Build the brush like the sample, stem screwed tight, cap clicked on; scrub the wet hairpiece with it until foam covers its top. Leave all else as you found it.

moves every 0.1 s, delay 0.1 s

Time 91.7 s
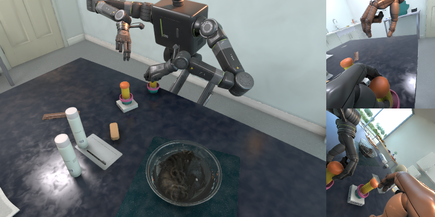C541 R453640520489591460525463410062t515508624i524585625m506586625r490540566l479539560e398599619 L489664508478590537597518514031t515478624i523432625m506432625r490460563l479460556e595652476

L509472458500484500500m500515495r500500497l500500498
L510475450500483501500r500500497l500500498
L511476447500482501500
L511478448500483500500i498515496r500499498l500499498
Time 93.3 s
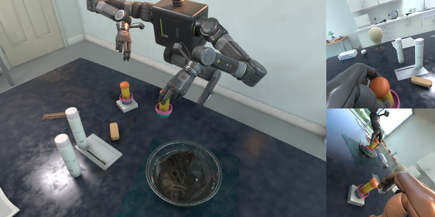C541 R453640519489591460525463410062t515508624i524585625m506586625r490540566l479539560e398599619 L503636425456590502543519588031t515478624i524433625m506432625r490458556l478459551e603633471

L510492445499481500500
L510494445499481500500
L510495444499481500500
L510497444499480500500
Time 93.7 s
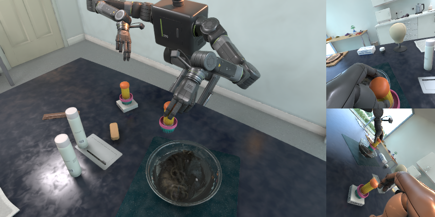C541 R453640519489591460525463410062t515508624i524585625m506586625r490540566l479539560e398599619 L507634402457590491520520596031t515478624i524433625m506432625r490458556l478459551e594634467

L509497445499480500500t504469489r500499499
L509499445499481500500
L509500445498481500500
L509502446498481500500
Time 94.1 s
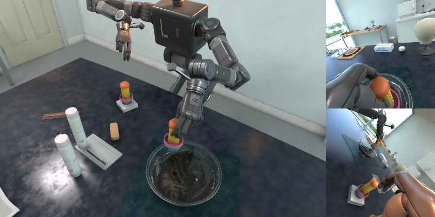C541 R453640519489591460525463410062t515508624i524585625m506586625r490540566l479539560e398599619 L511634379460590480495519598031t515478624i524433625m506432625r490457556l478459551e582632463

L508503448498482500500
L507504455499484500500
L506504464499486500500
L503506478498490500500
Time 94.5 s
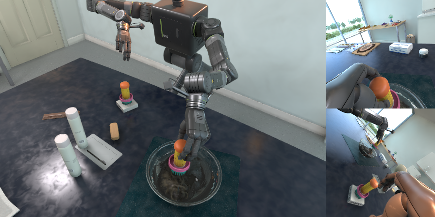C541 R453640519489591460525463410062t515508624i524585625m506586625r490540566l479539560e398599619 L515636359466589471472520594031t515478624i524433625m506432625r490457556l478459551e566627460

L501508490498493500500
L500508498499496500500
hold
L500499501499499500500
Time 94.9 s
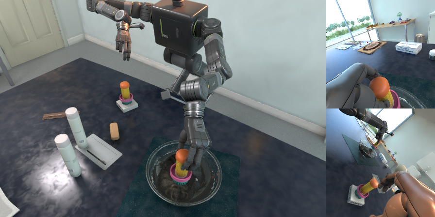C541 R453640519489591460525463410062t515508624i524585625m506586625r490540566l479539560e398599619 L516640355468589467464520591031t515478624i524433625m506432625r490457556l478459551e560624459

hold
hold
L500498502
hold
L500501502
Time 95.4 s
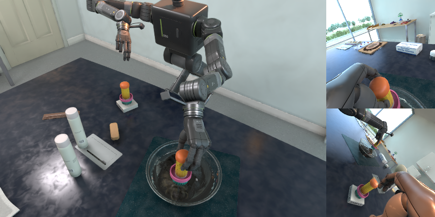C541 R453640519489591460525463410062t515508624i524585625m506586625r490540566l479539560e398599619 L515640355469589467463521591031t515478624i524433625m506432625r490457556l478459551e560625459

L500506502
L501513503e505505500
L501519504
L501520504500500500500
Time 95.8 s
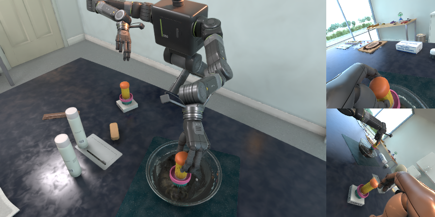C541 R453640519489591460525463410062t515508624i524585625m506586625r490540566l479539560e398599619 L515644355469589467463521591031t515478624i524433625m506432625r490457556l478459551e561626460

L500519504
L506512500
L516506495
L518501497
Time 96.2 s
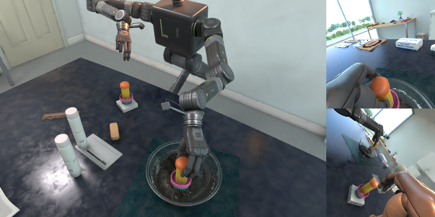C541 R453640520489591460525463410062t515508624i524585625m506586625r490540566l479539560e398599619 L517650355469589466463521591031t515478624i524433625m506432625r490457556l478459551e563630460

L509500507
L492499515
L477498515
L471498508
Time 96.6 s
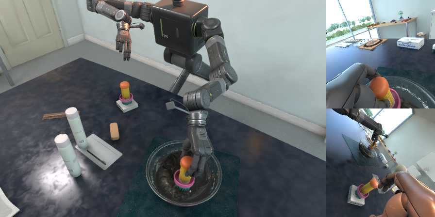C541 R453640519489591460525463410062t515508624i524585625m506586625r490540566l479539560e398599619 L518651357469589466463521591031t515478624i524433625m506432625r490457556l478459551e567632461

L474498499
L490499490
L508498485
L523498487
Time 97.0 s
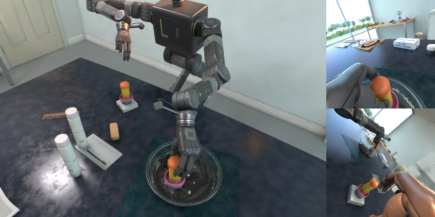C541 R453640519489591460525463410062t515508624i524585625m506586625r490540566l479539560e398599619 L511651356469589467464521591031t515478624i524432625m506432625r490457556l478459551e559630461

L531498494
L526499504
L511499514
L491498517t503470491i498516495m500516494
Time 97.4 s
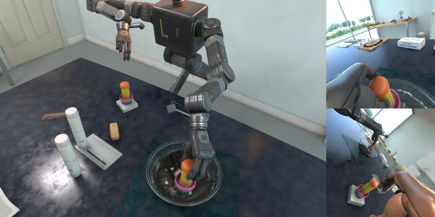C541 R453640519489591460525463410062t515508624i524585625m506586625r490540566l479539560e398599619 L521651354469589467463521591031t516478624i524432625m506432625r490457556l478459551e564630460

L476498515
L470498508
L474498499
L490498490
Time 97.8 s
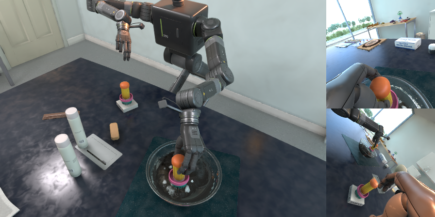C541 R453640519489591460525463410062t515508624i524585625m506586625r490540566l479539560e398599619 L513651358469589467463521591031t515478624i524433625m507432625r490457556l478459551e563633461

L508498485
L524499487
L531498494
L525499504e526505500
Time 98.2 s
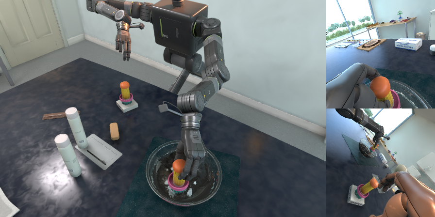C541 R453640520489591460525463410062t515508624i524585625m506586625r490540566l479539560e398599619 L516651353469589467463521591031t516479624i524433625m507433625r490457556l478459551e559629460

L511499514e524508502
L494499516e510507502
L481498510e492503501
L481492505
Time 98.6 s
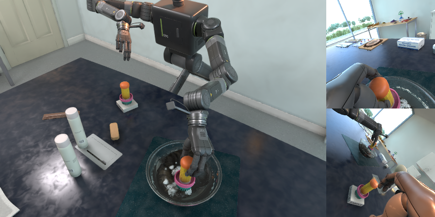C541 R453639519489591460525463410062t515508624i524585625m506586625r490540566l479539560e398599619 L519651357469589466463521591031t516479624i524433625m507433625r490457556l478459551e567631461

L489481506
L502475512
L508479520
L511491524t504468490m499514494
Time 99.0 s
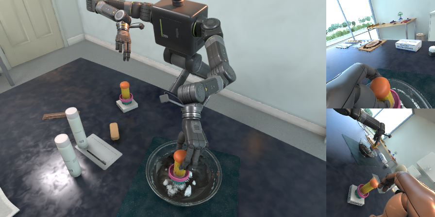C541 R453640519489591460525463410062t515508624i524585625m506586625r490540566l479539560e398599619 L516645360469589466463521591031t515479624i524433625m507433625r490457556l478459551e565630460

L509502523
L507512518
L504518511
L495515506
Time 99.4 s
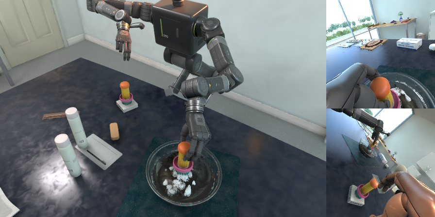C541 R453640519489591460525463410062t515508624i524585625m506586625r490540566l479539560e398599619 L519647368469589466463521591031t516479624i524433625m507433625r490457556l478459551e575635462

L480507505
L478501508
L493498511
L516499508
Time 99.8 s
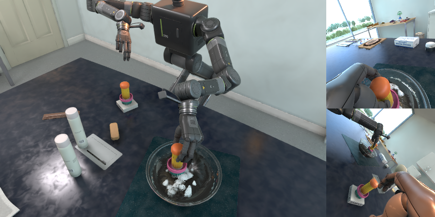C541 R453640519489591460525463410062t515508624i524585625m506586625r490540566l479539560e398599619 L513650370469589467463521591031t516479624i524433625m507433625r490457556l478459551e572637463

L534498500e527497503
L535498490e522494502
L525498484
L503499486
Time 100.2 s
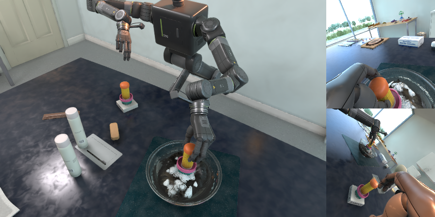C541 R453640520489591460525463410062t515508624i524585625m506586625r490540566l479539560e398599619 L524650369469589467463521591031t516479624i524433625m507433625r490457556l478459551e581637464

L482498492
L468498502
L465498512
L476498518
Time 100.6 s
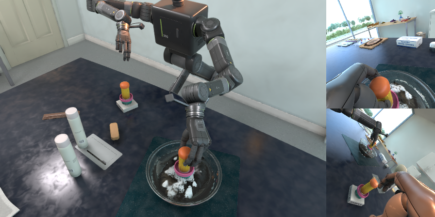C541 R453640519489591460525463410062t515508624i524585625m506586625r490540566l479539560e398599619 L517650366469589467463521591031t516479624i524433625m507433625r490457556l478459551e574636463

L496498518
L519498510
L534499499
L534499490t502468490i498514496
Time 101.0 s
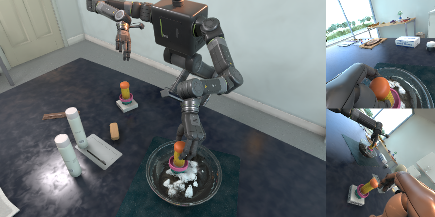C541 R453640520489591460525463410062t515508624i524585625m506586625r490540566l479539560e398599619 L517650371469589466463521590031t516479624i524433625m507433625r490457556l478459551e576638463

L524499484
L503498486
L482498492e480494495
L468498503
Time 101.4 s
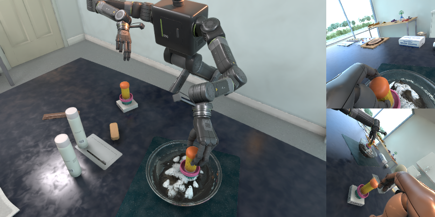C541 R453640519489591460525463410062t515508624i524585625m506586625r490540566l479539560e398599619 L524650366468589467463521591031t516479624i524433625m507433625r490457556l478459551e579637464

L465498513
L477498518
L496498517
L514498509
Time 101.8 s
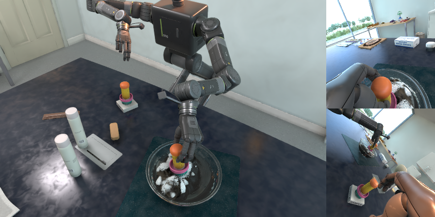C541 R453640519489591460525463410062t515508624i524585625m506586625r490540566l479539560e398599619 L513650370469589466463521591031t514479624i524433625m507433624r490457556l478459551e572637463

L524499498
L522498492
L513499494
hold
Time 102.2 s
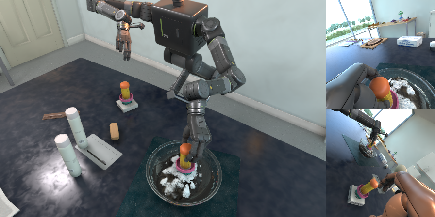C541 R453640519489591460525463410062t515508624i524585625m506586625r490540566l479539560e398599619 L521650369469589467463521591031t515479624i524433625m507433624r490457556l478459551e578637464

hold
hold
hold
hold
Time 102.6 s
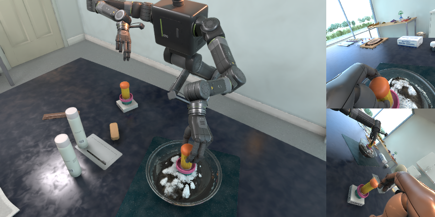C541 R453640519489591460525463410062t515508624i524585625m506586625r490540566l479539560e398599619 L521650369469589467463521591031t515479624i524433625m507433625r490457556l478459551e578637464

L500498502
L499498502
hold
hold
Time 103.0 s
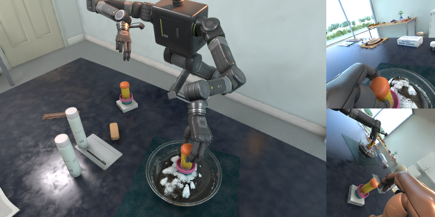C541 R453640519489591460525463410062t515508624i524585625m506586625r490540566l479539560e398599619 L521650369469589467463521591031t515479624i524433625m507433625r490457556l478459551e578637464

hold
L501487505
L501478509
L502476516
